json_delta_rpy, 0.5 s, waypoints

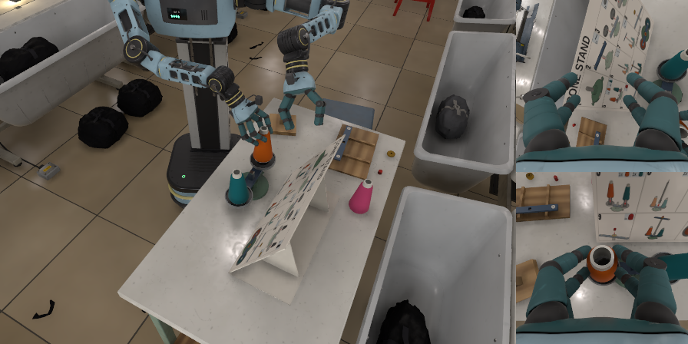R 501 273 164, 29 61 -74, 90 -44 -1, 26, tips 18 -21 131, 19 21 131, -19 26 131, -19 -26 131. L 602 381 310, 66 17 -73, -18 -91 -38, 66, tips 19 41 131, 19 -41 131, -19 -41 131, -19 41 131. Base. Camera 1357 250 942, -67 1 -74, -2 100 3

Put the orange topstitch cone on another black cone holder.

{"right": {"position": {"x": 0.0, "y": 0.0, "z": -18.0}, "rotation": {"roll": -0.4, "pitch": -0.3, "yaw": 0.0}, "grip": 0.10, "thumb": {"thumb_x": 0.5, "thumb_y": 11.8, "thumb_z": -4.1}, "index": {"index_x": 2.0, "index_y": -18.7, "index_z": -6.9}, "middle": {"middle_x": 2.0, "middle_y": -22.0, "middle_z": -7.0}, "ring": {"ring_x": 2.0, "ring_y": 22.0, "ring_z": -8.0}}, "left": {"position": {"x": -0.6, "y": -0.4, "z": 0.5}, "rotation": {"roll": -0.4, "pitch": 0.3, "yaw": -0.4}, "thumb": {"thumb_x": 0.0, "thumb_y": -0.2, "thumb_z": 0.0}, "index": {"index_x": 0.0, "index_y": -0.3, "index_z": 0.0}, "middle": {"middle_x": 0.0, "middle_y": 0.3, "middle_z": 0.0}, "ring": {"ring_x": 0.0, "ring_y": 0.5, "ring_z": 0.0}}, "base": {"forward": -0.1, "left": 0.2, "turn_left": 0.0}}
